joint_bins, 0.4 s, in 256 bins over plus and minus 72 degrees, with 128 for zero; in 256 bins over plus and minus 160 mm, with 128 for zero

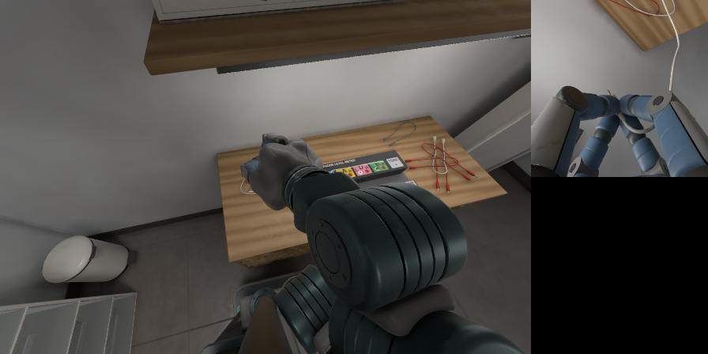R joints -99 -16 -52 123 22 58 -92, -2 434 401, -13 75 -64, -99 -8 10, 5, tips 0 -12 155, 12 0 158, 0 12 157, -11 0 158. Torso joints 522. Base. Head 78 60. Camera -46 228 698, 10 49 -87, 98 -21 0

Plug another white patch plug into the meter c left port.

119 145 132 107 127 145 121 0 128 128 128 128 128 128 128 128 128 128 128 128 128 128 128 128 128 128
